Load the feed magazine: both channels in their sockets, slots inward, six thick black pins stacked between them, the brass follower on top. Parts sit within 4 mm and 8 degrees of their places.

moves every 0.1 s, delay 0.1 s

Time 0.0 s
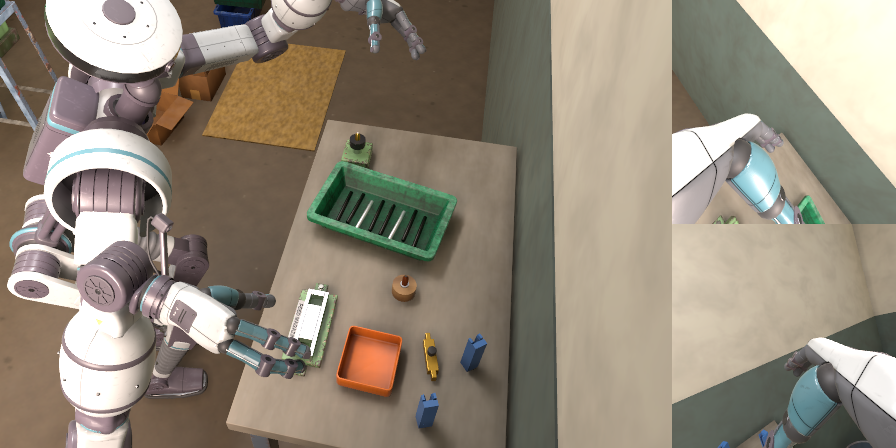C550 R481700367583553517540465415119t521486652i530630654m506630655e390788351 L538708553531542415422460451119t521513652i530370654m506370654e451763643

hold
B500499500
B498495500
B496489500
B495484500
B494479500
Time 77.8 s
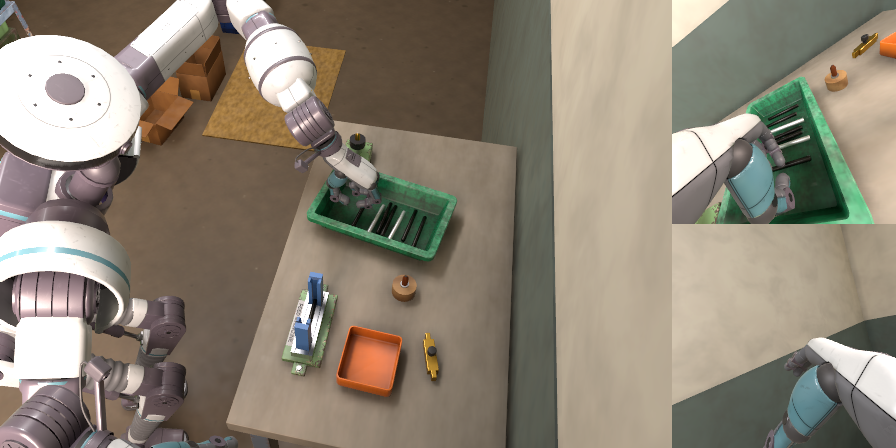C550 R471700310583553517540465415119t521486652i530630654m506630655e381788295 L513774490495600502402495520004t524459633i527424636m509446593e435697595

L502501499497515495500
L502500499498509497500
hold
hold
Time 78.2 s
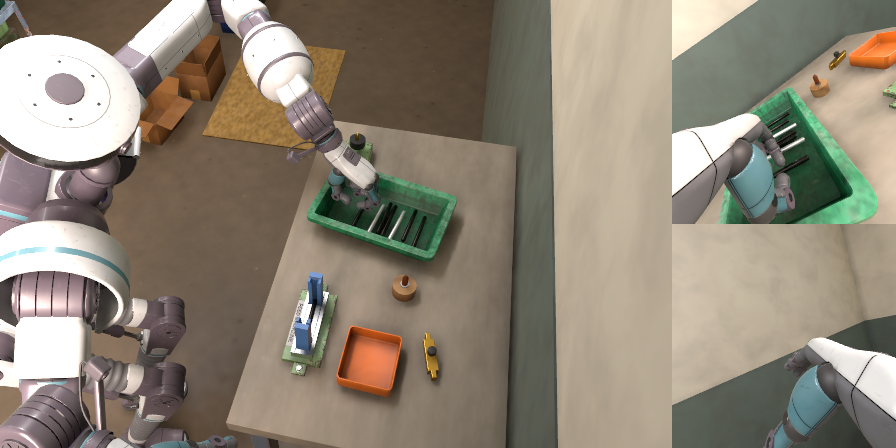C550 R471700310583553517540465415119t521486652i530630654m506630655e381788295 L514774490501600499407501537004t524459633i527424636m509446593e431699599

L500500500500500500500
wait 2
L503502499499501497500
L506504497498502495500
L507506496498502494500
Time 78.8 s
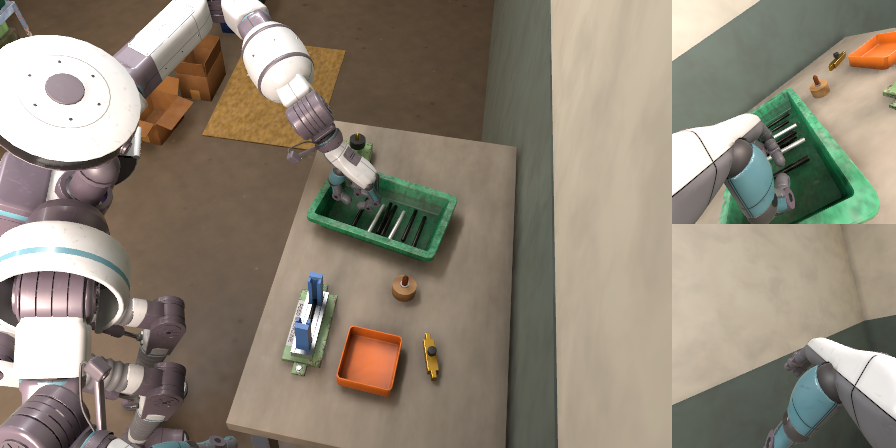C550 R471700310583553517540465415119t521486652i530630654m506630655e381788294 L514774490501600499407501537004t524459633i527424636m509446593e430700599

L507506496498502494500
L504510497
L501513499
L500513500
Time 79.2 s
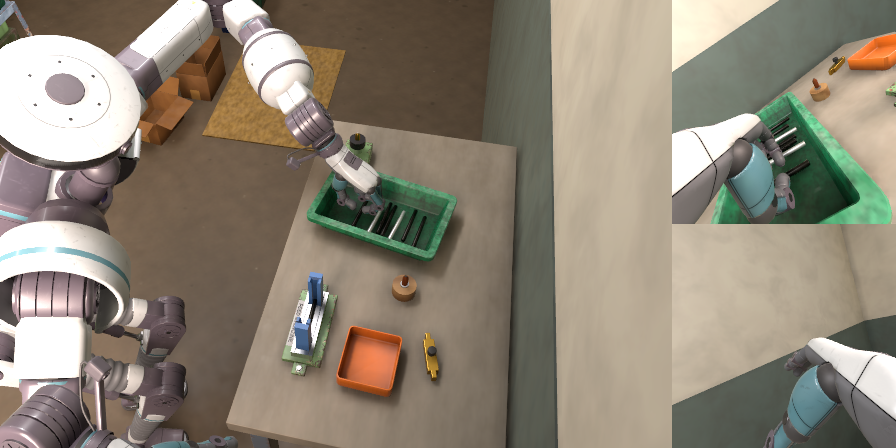C550 R471700310583553517540465415119t521486652i530630654m506630655e381788294 L517777488509600496409510540004t524459633i527424636m509446593e431704600

L500509500
L500504500
hold
hold
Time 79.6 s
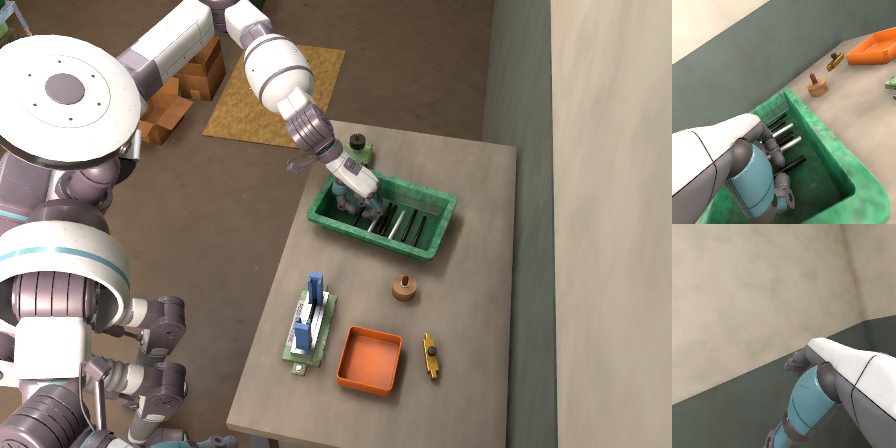C550 R471700310583553517540465415119t521486652i530630654m506630655e381788294 L517781488509599495409510540004t524459633i527424636m509446593e431706600

Lt500499501i500502500
L500502500t500496501i500505500
Li500506500
Lt500497501i501506500
Lt500497500i501506499
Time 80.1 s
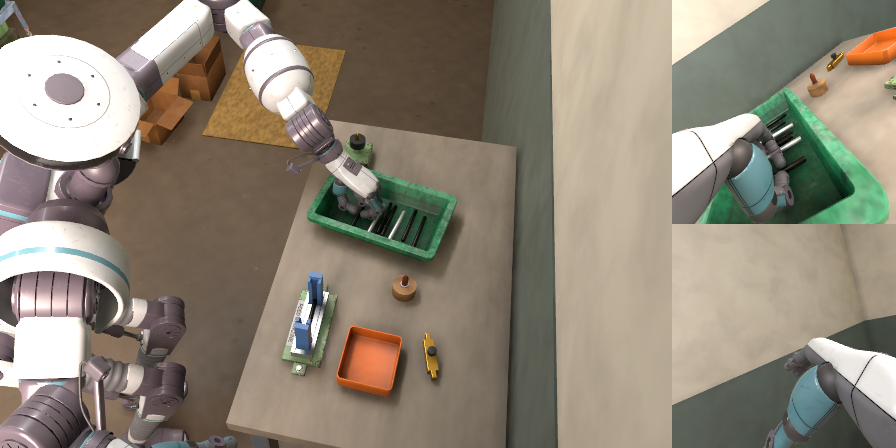C550 R471700310583553517540465415119t521486652i530630654m506630655e381788294 L517781488509599495409510540000t524455633i527429636m509446593e431706600

Lt500501500i500501499
Lt501499499i501502498m500500498
Lt501497498i501504497m500501496
Lt501498499i501503498
L500497500t500498499i500503499m500500496
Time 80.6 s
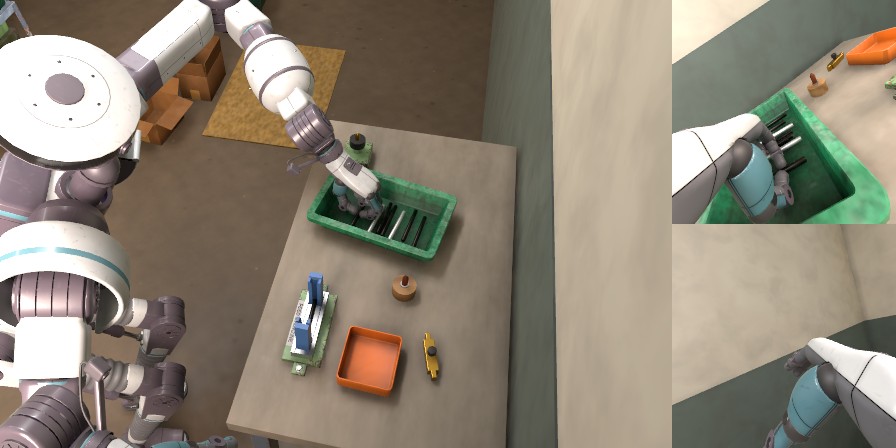C550 R471700310583553517540465415119t521486652i530630654m506630655e381788294 L517781488509599495409510540000t524455632i528431635m509446591e431706600

L500491500m500500496
L499480499t500497499m500500496e497487499
L498469498t501496499i501504498m500500496e496481498
L498456495500500499500m500500496e494477499
